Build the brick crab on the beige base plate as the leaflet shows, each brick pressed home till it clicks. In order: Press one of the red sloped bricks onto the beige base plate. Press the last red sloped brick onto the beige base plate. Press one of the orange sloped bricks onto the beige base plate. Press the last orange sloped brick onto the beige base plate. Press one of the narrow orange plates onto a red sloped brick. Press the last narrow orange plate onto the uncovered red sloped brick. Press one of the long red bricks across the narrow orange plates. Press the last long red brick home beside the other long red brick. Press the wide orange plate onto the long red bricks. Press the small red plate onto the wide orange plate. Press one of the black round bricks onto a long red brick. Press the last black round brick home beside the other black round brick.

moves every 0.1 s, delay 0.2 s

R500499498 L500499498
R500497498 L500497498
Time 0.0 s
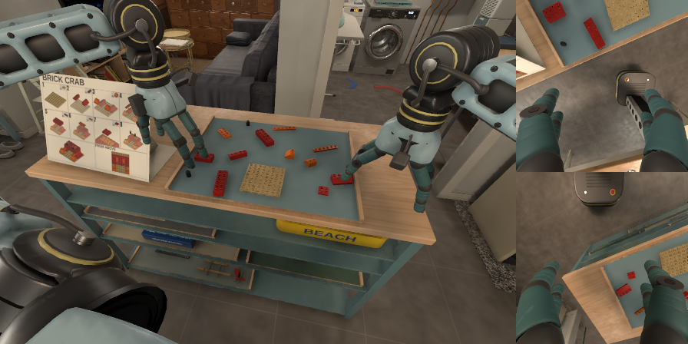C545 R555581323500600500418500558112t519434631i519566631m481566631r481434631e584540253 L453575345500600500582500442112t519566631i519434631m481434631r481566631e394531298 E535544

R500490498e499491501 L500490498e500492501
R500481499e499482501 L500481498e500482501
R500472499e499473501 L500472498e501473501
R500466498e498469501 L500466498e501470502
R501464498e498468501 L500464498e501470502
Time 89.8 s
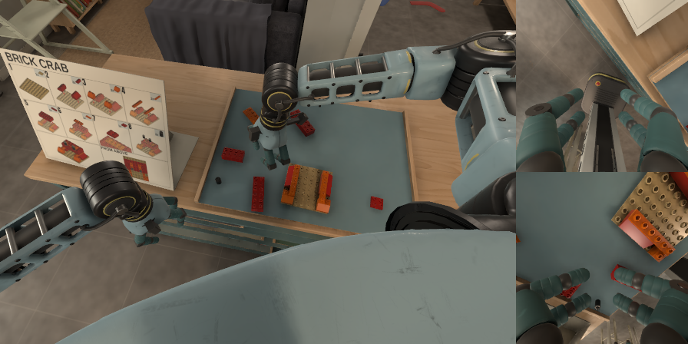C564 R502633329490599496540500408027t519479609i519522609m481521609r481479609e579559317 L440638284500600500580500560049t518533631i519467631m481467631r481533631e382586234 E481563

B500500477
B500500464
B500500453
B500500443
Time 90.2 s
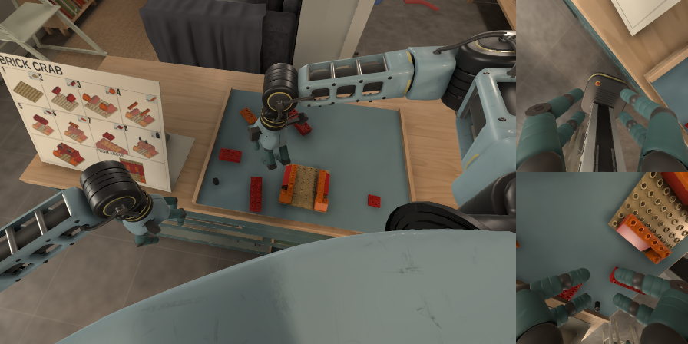C564 R502633329491599496540500409027t519479609i519522609m481521609r481479609e580559317 L440638284500600500580500560049t518533631i519467631m481467631r481533631e383586234 E481563

B500500434
B500500426
B500500421
B500500418
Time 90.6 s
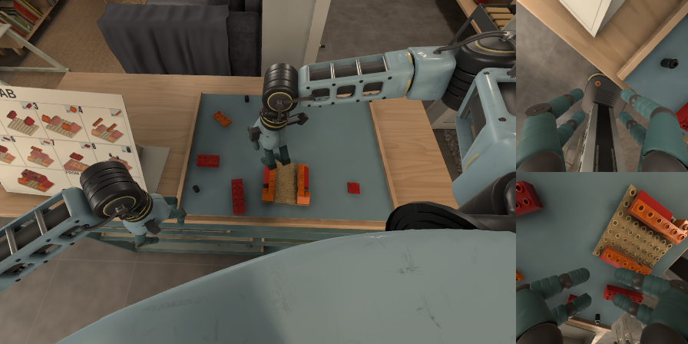C564 R502633329490599496540500409027t519479609i519522609m481521609r481479609e580559317 L440638284500600500580500560049t518533631i519467631m481467631r481533631e382586234 E481563

B500500418
B500500419
B500500422
B500500426
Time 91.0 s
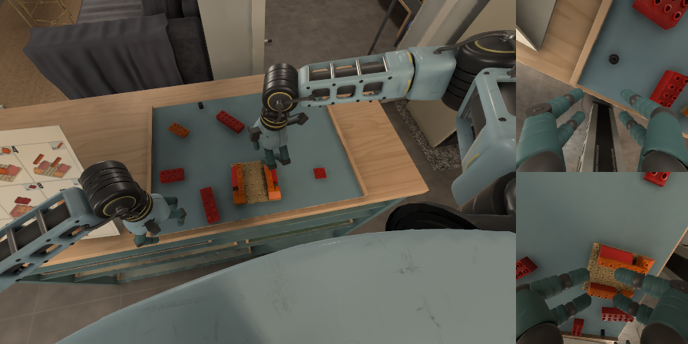C564 R502633329490599496540500409027t519479609i519522609m481521609r481479609e580559317 L440638284500600500580500560049t518533631i519467631m481467631r481533631e382586234 E481563

B500500433
B500500442
B500500452
B500500463
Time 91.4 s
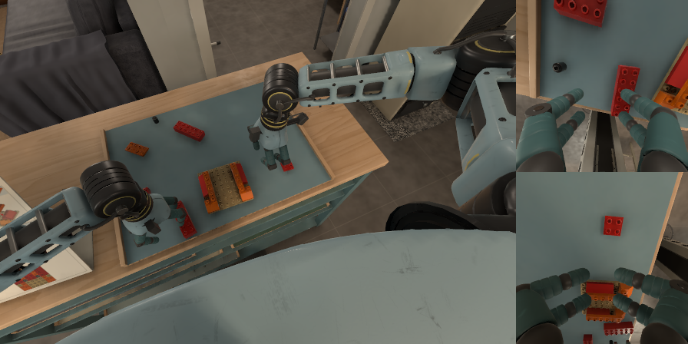C564 R502633329490599496540500409027t519479609i519522609m481521609r481479609e580559317 L440638284500600500580500560049t518533631i519467631m481467631r481533631e382586234 E481563

B500500475
B500500488
hold
hold
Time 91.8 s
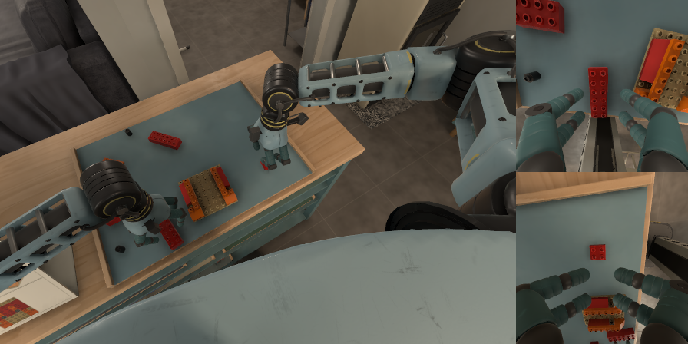C564 R502633329490599496540500409027t519479609i519522609m481521609r481479609e579559317 L440638284500600500580500560049t518533631i519467631m481467631r481533631e382586234 E481563

hold
hold
hold
L497506496500498500500
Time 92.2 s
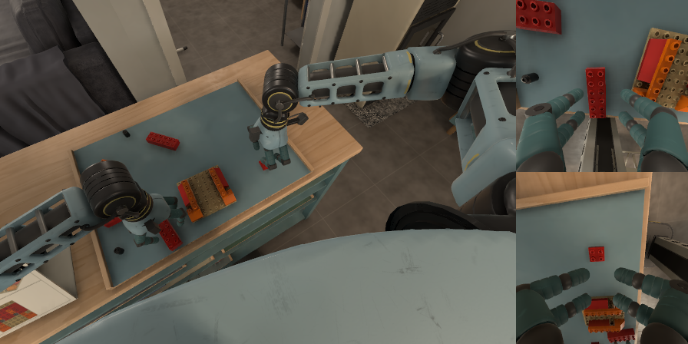C564 R502633329490599496540500409027t519479609i519522609m481521609r481479609e580559317 L440638284500600500580500560049t518533631i519467631m481467631r481533631e382586234 E481563

L493512494500496500500
L493517494500496500500
L496517496
L498515497
L500512499
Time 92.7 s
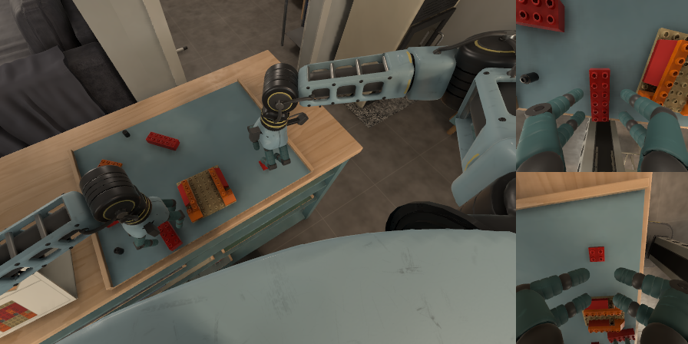C564 R502633329490599496540500409027t519479609i519522609m481521609r481479609e580559317 L438641283500600500578500562049t518533631i519467631m481467631r481533631e382586231 E481563

L500509499
L501506499
hold
hold
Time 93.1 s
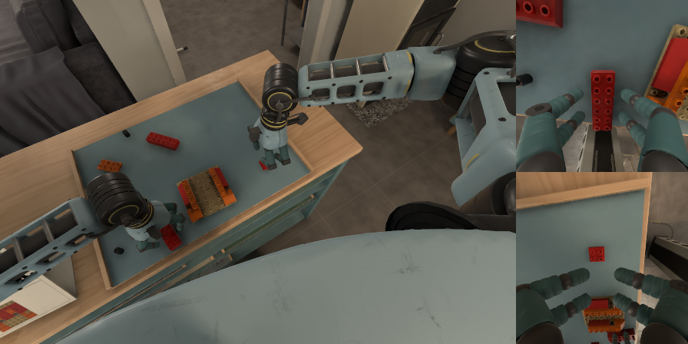C564 R502633329490599496540500409027t519479609i519522609m481521609r481479609e580559317 L438646283500600500578500563049t518533631i519467631m481467631r481533631e382587230 E481563

L500500499
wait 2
L500501499t500488500i500512500m500512500r500488500
hold
Lt500488500i500512500m500512500r500488500
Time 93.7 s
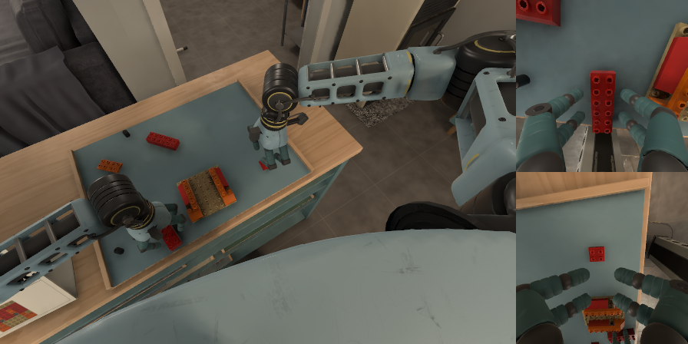C564 R502633329490599496540500409027t519479609i519522609m481521609r481479609e580559317 L438647283500600500578500563049t518533631i519467631m481467631r481533631e382587230 E481563

Lt500497499i500505499m500505499r500494499
Lt500489496i500518494m500518494r500482494
Lt500479491i500532485m500531485r500468485
L500499499t500474488i500539478m500538478r500462478
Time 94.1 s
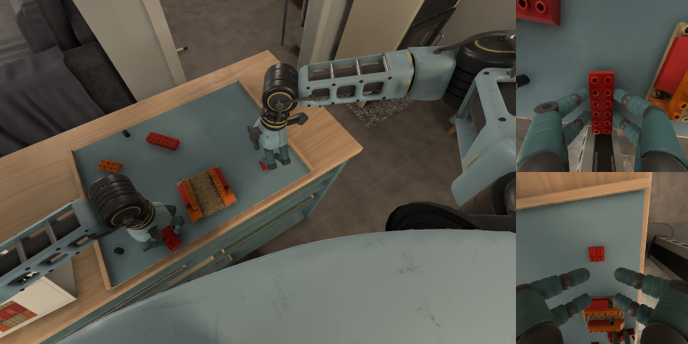C564 R502633329490599496540500409027t519479609i519522609m481521609r481479609e580559317 L438647283500600500578500563029t518522631i519477631m481477631r481522631e382587230 E481563

L500496499i500538479
L500491499
L501485501500499500500m500537479
L504475507500494500500
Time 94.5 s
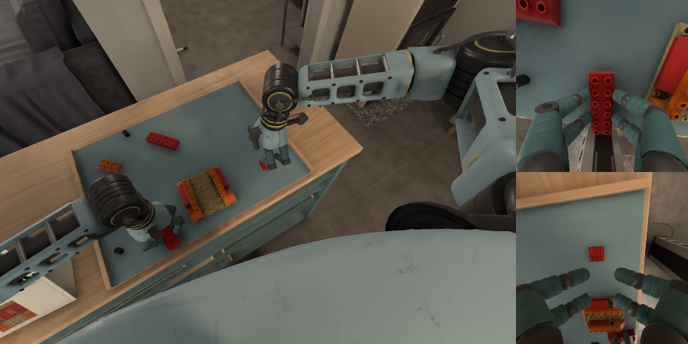C564 R502633329490599496540500409027t519479609i519522609m481521609r481479609e580559317 L438646283500600500578500563025t518520630i519479630m481479630r481520630e382587230 E481563

L508467515500486500500
L514466526500474500500
L519472534500464500500
L521481538500456500500
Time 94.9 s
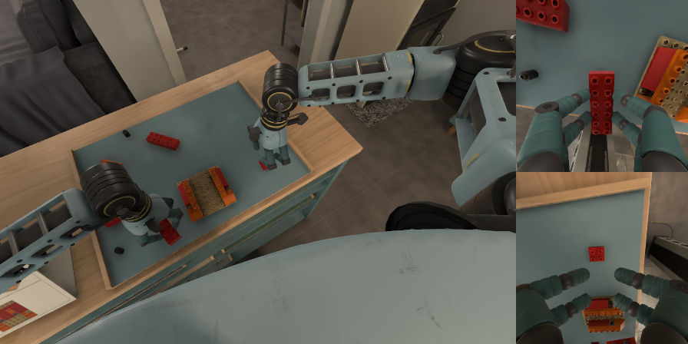C564 R502633329490599496540500409027t519479609i519522609m481521609r481479609e580559317 L439639285500600500572500569025t518520630i519479630m481479631r481520630e382586233 E481563

L521488539500453500500e526508540
L520492538500452500500e522500539
L520495538500452500500e521495539
L520497538500452500500e522493537
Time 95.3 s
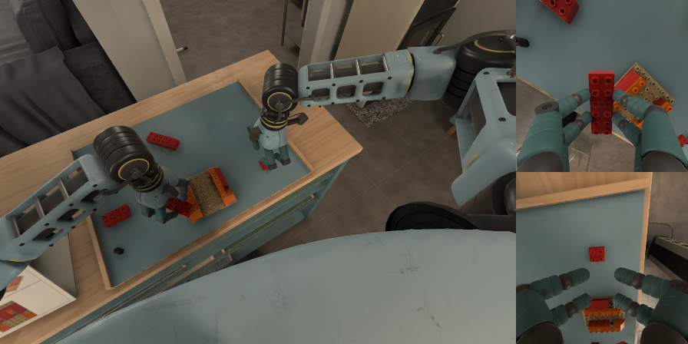C564 R502633329490599496540500409027t519479609i519522609m481521609r481479609e579559317 L445632297500600500532500595025t518520630i519479630m481479631r481520630e390590244 E481563

L520499537501453500500e523494534
L518500534501457500500e524496529
L516502529501464500500
L511506520501476500500
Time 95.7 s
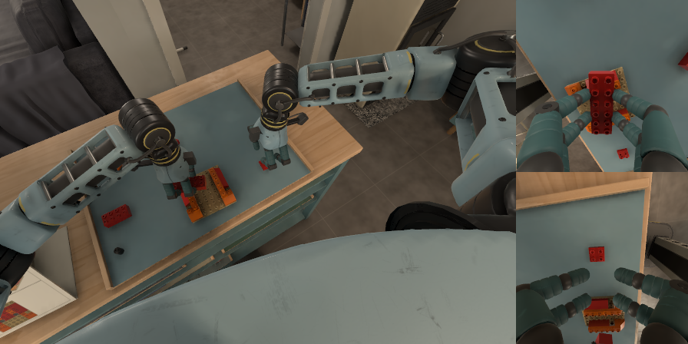C564 R502633329490599496540500409027t519479609i519522609m481521609r481479609e580559317 L452632310500600499480501598025t518520630i519479630m481479631r481520630e397589256 E481563

L506509511501487500500
L502508504
hold
hold
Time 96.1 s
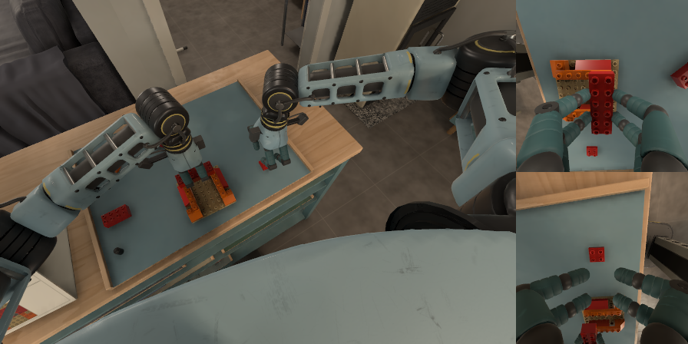C564 R502633329490599496540500409027t519479609i519522609m481521609r481479609e579559317 L455634316500600499455500589025t518520630i519479630m481479631r481520630e403589262 E481563

L500500499
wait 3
L500503499499500500500
L501506500
L501509500499500499500
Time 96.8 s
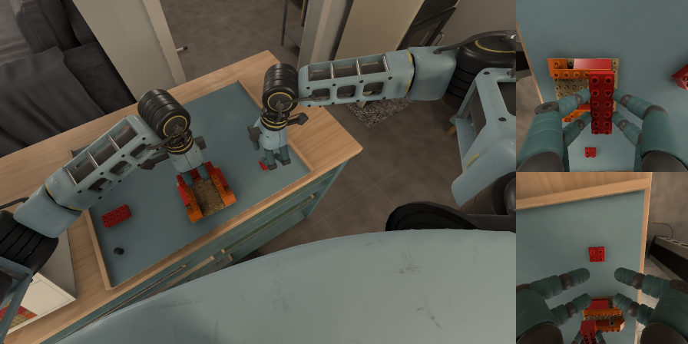C564 R502633329490599496540500409027t519479609i519522609m481521609r481479609e580559317 L456635317500600500454500589025t518520630i519479630m481479631r481520630e403589262 E481563

L501509499
L500507499
L500505498
hold
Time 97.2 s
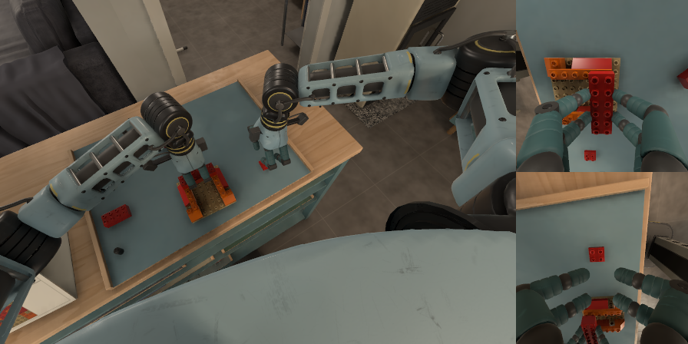C564 R502633329490599496540500409027t519479609i519522609m481521609r481479609e579559317 L456637317500600499454502589025t518520630i519479630m481479631r481520630e404590262 E481563

L501501497
L499500497
L498500498t500477490i500538478r500464479
L497500501
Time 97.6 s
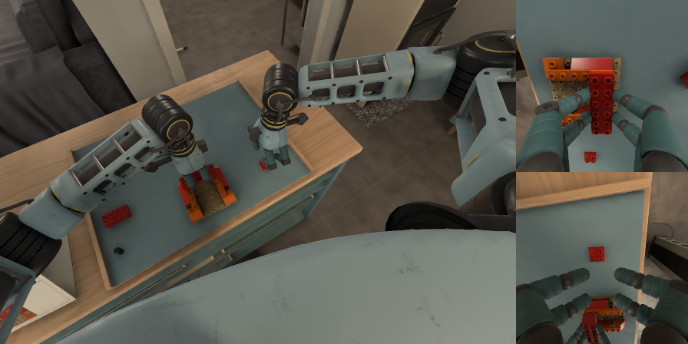C564 R502633329490599496540500409027t519479609i519522609m481521609r481479609e580559317 L456638317501600499454501589025t518520630i519479630m481479631r481520630e404590261 E481563

L499500503
L501500502
L503500500
L502500498
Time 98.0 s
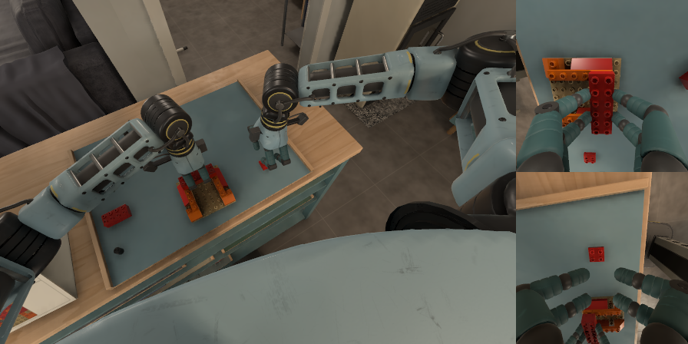C564 R502633329490599496540500409027t519479609i519522609m481521609r481479609e579559317 L456638317501600499454502589025t518520630i519479630m481479631r481520630e404590261 E481563

L501501497
L499504497
L499508498
L499512498
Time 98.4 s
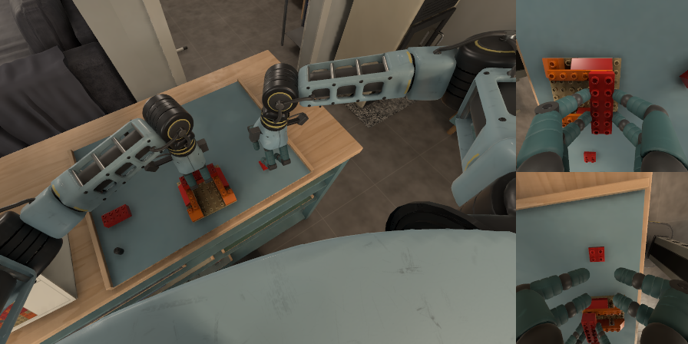C564 R502633329490599496540500409027t519479609i519522609m481521609r481479609e579559317 L456638317501600499454501589025t518520630i519479630m481479630r481520630e404590262 E481563

L499514498
hold
Lt500476489i500537479r500463479
L499505498
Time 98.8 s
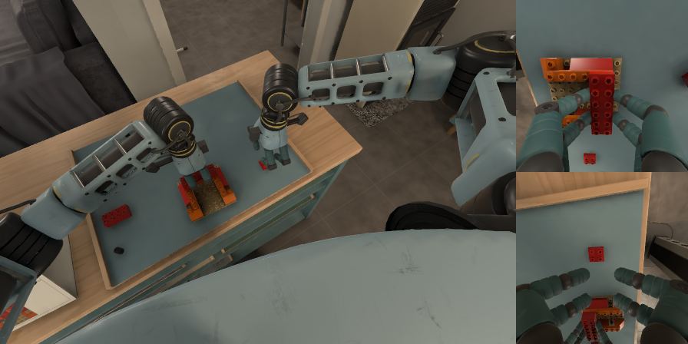C564 R502634329490599496540500409027t519479609i519522609m481521609r481479609e579559317 L456640318501600499454501589025t518520630i519479630m481480630r481520630e404591262 E481563

L499500498
L499499498
hold
hold
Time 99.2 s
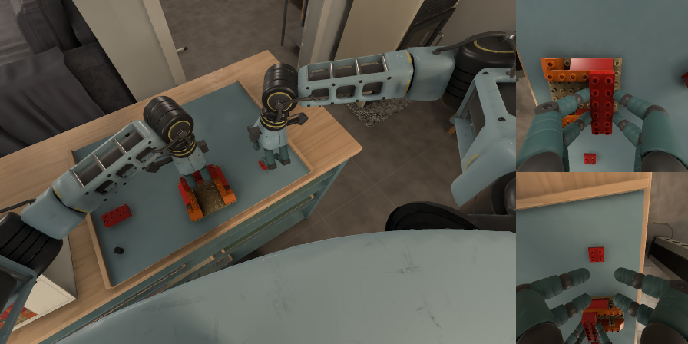C564 R501634329490599496540500409027t519479609i519522609m481521609r481479609e579559317 L456639317501600499454501589025t518520630i519479630m481480630r481520630e404590262 E481563

hold
hold
L499500499
hold
hold
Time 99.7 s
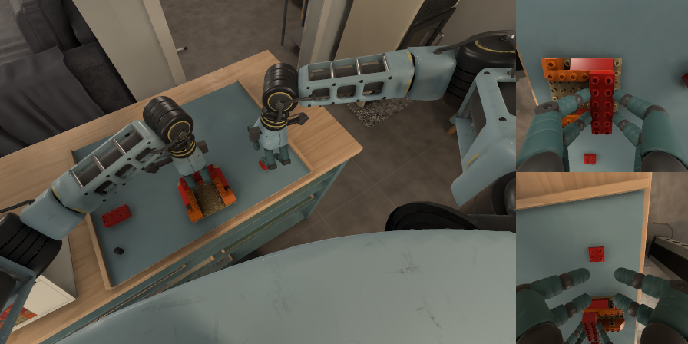C564 R502633329490599496540500409027t519479609i519522609m481521609r481479609e579559317 L456639317501600499454501589025t518520630i519479630m481479630r481520630e404590261 E481563

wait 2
L499499499t500487496i500520492m500520492r500480492
Lt500501500i500501500m500501500r500501500
Lt500502500i500498500m500498500r500502500
L499499499t500504500i500496500m500496500r500504500
L499498499t500509500i500492500m500491500r500509500
L499496499t500511501i500490500m500490500r500510500
L500492499t500507501i500493500m500493500r500507500
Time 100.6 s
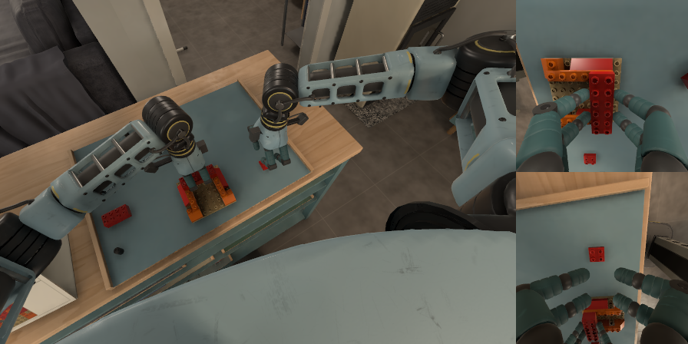C564 R502633329490599496540500409027t519479609i519522609m481521609r481479609e579559317 L456639317501600499454501589032t518523630i519476631m481476631r481524630e404590261 E481563

L499487500
L494479506500497500500
L486473515501492498500
L473478529503484497500
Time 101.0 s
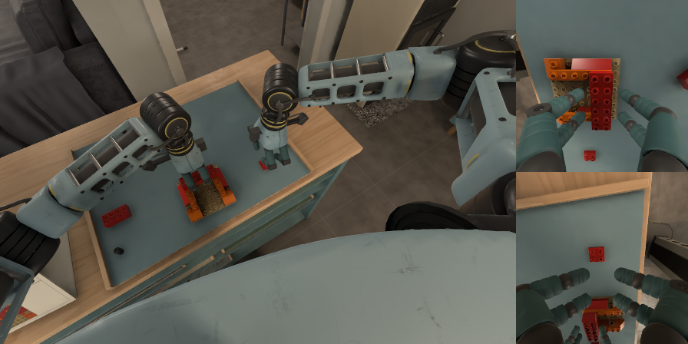C564 R502633329490599496540500409027t519479609i519522609m481521609r481479609e580559317 L456636317501600499454501589048t518532631i519468631m481468631r481531630e404590262 E481563

L461486541504476495500
L454495550506471494500
L451498554507469494500
L450500555508468495500
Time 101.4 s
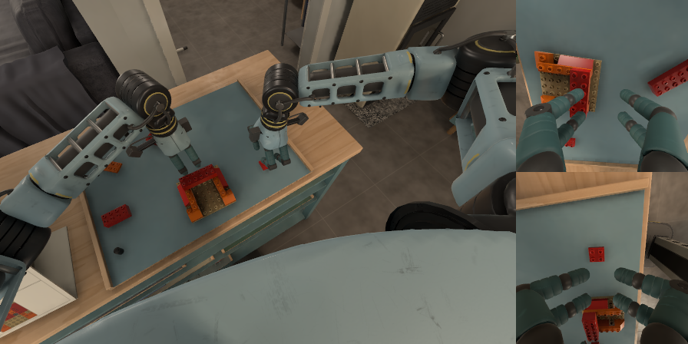C564 R502633329490599496540500409027t519479609i519522609m481521609r481479609e579559317 L447630327504600502439501579048t518532631i519468631m481468631r481532630e402586263 E481563

L450502553508468496500
L455508548508470497500
L462515540507474498500
L474519527506480499500
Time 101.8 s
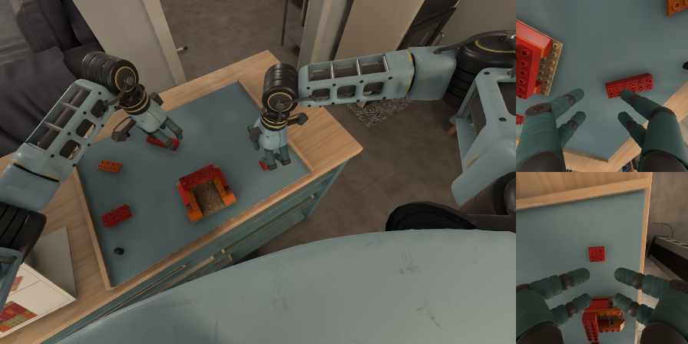C564 R502633329490599496540500409027t519479609i519522609m481521609r481479609e580559317 L432630345508599511416501554048t518532631i519468631m481468631r481532630e403583266 E481563

L485519515505486499500
L493514506504492500500
hold
hold
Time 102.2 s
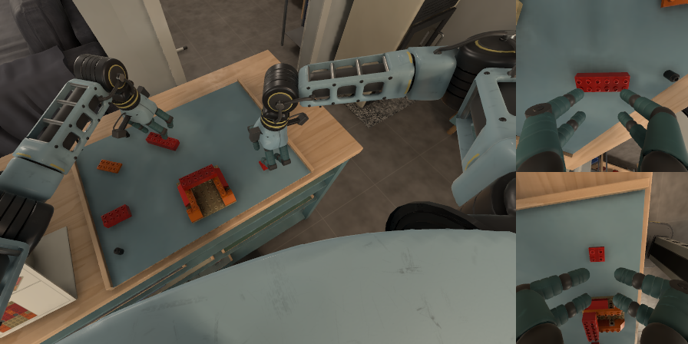C564 R502633329490599496540500409027t519479609i519522609m481521609r481479609e580559316 L424636354507598518406501534048t518532631i519468631m481468631r481532630e406582269 E481563

hold
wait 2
L500499499
L501502500t500512500i500488500m500488500r500512500
L503508503t500524500i500476500m500476500r500524500
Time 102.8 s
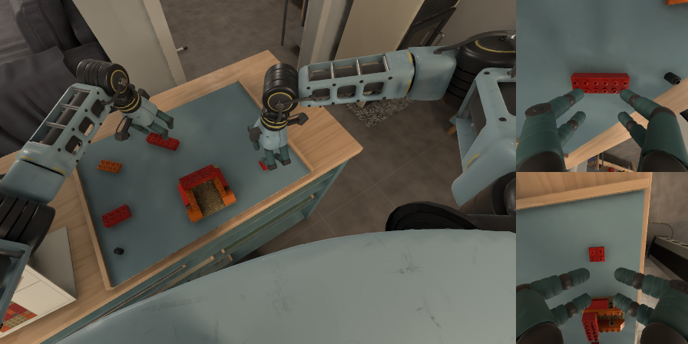C564 R502633329490599496540500409027t519479609i519522609m481521609r481479609e580559316 L423637355507598520405500532048t518532631i519468631m481468631r481532630e406583268 E481563

L505514504t500529501i500471501m500470501r500529501
L504517503i500476500m500476500r500524500
L503516501t501512499
L501513499
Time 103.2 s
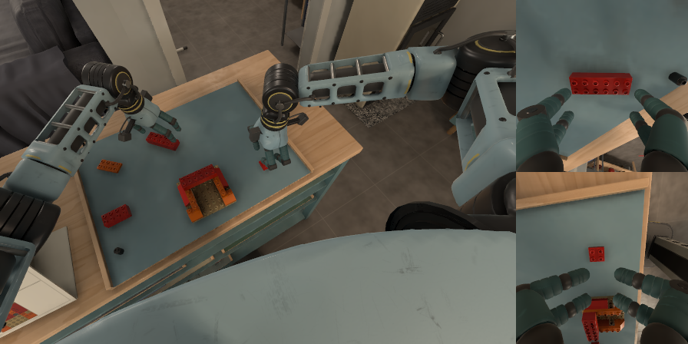C564 R502633329490599496540500409027t519479609i519522609m481521609r481479609e580559317 L424640356507598519405500532095t518557632i519446632m481445632r481554632e407583269 E481563

L500510498
L500507498t500501500
hold
L500502499
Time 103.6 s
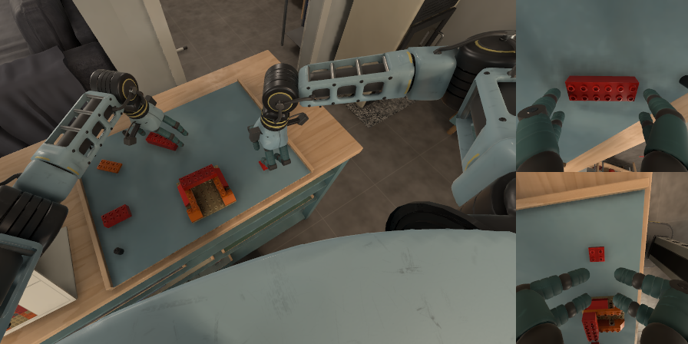C564 R502633329490599496540500409027t519479609i519522609m481521609r481479609e580559316 L425645356507598519405500532112t519564631i519436631m481436631r481564631e409584270 E481563

hold
hold
hold
hold
hold
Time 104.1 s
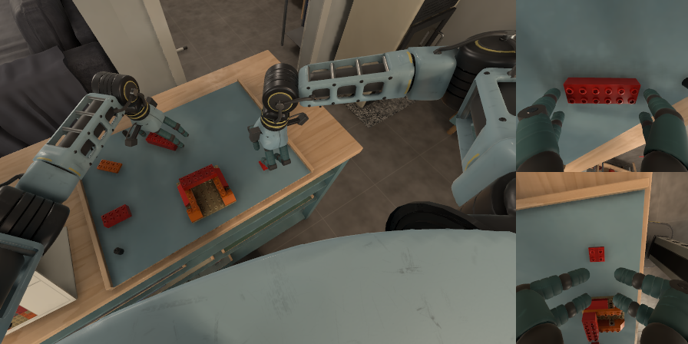C564 R502633329490599496540500409027t519479609i519522609m481521609r481479609e580559316 L425646356507598520405500532112t519564631i519436631m481436631r481564631e410584270 E481563

hold
L500498498
hold
hold
L500499498500499500500
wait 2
L500500499t500494500i500506500m500506500r500494500
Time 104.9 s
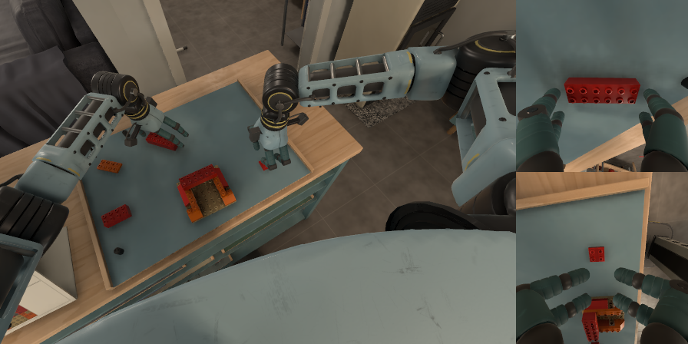C564 R502633329490599496540500409027t519479609i519522609m481521609r481479609e580559316 L425645356507598520405500532112t519564631i519436631m481436631r481564631e409584269 E481563

L500501499t500488500i500512500m500512500r500488500
Li500512500r500488500
Lt500489500i500511500m500511500r500489500
Lt500495500i500502500m500511500r500489500
Lt500502500i500499500m500511500r500488500
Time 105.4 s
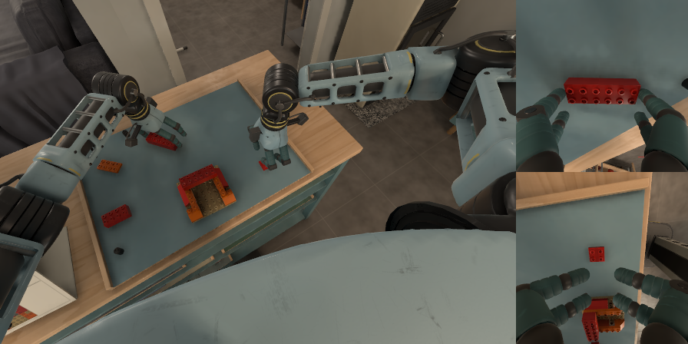C564 R502633329490599496540500409027t519479609i519522609m481521609r481479609e580559316 L425646356507598519405500531094t519555631i519445631m481445632r481555631e410584270 E481563

Lm500511500r500488500
Lm500511500r500489500
L500497498t500499500i500502501m500506500r500495500
L500495498t500487501i500520502m500514499r500486499
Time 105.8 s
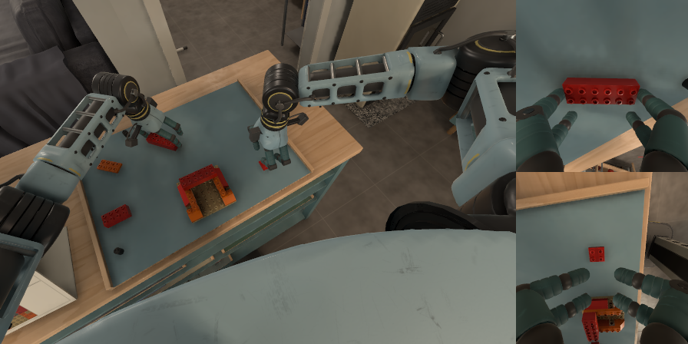C564 R502633329490599496540500409027t519479609i519522609m481521609r481479609e580559316 L425646356507598519405500531095t519555631i519444631m481457631r481542631e410584270 E481563

L500490498t500474500i500539498m500529493r500470493
L501483498500501500500t500465497i500551492m500540486r500460485
L505472493500507500500m500532488r500468487
L511463486500514500500t500463495i500554488m500521490r500479490e487498493
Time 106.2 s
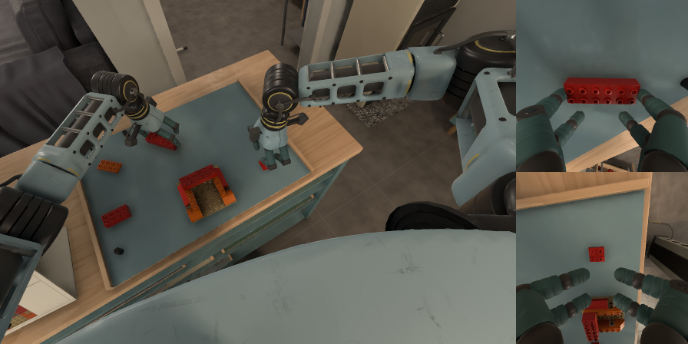C564 R502633329490599496540500409027t519479609i519522609m481521609r481479609e580559316 L425645356506598519405500531090t519552631i519446631m481471631r481528631e409584269 E481563

L519461475500527500500m500509496r500491497e483500488
L525466466500538500500r500492497
L528475461500547500500
L529484461499551500500
